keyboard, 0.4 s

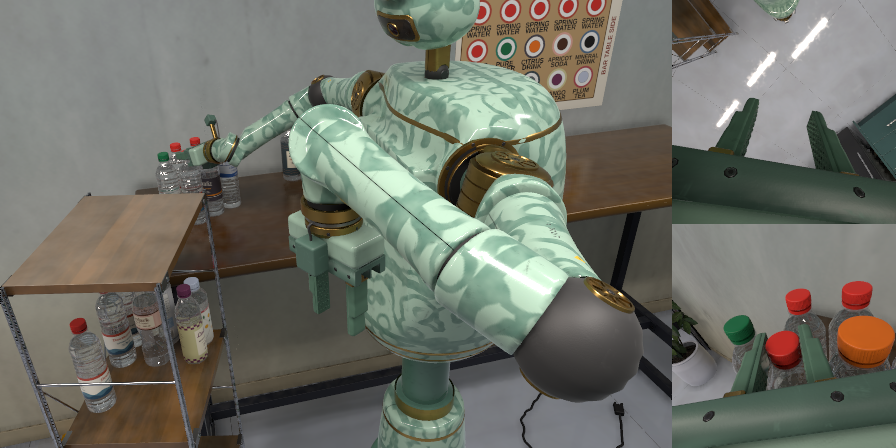R -450 570 1516, -78 25 57, 58 -1 81, 30. L -9 410 541, 1 100 0, 68 -1 -73, 50. Base. Camera 1839, -1 47 88, 100 3 0

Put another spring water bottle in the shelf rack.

R> d2 r4 s3 x10
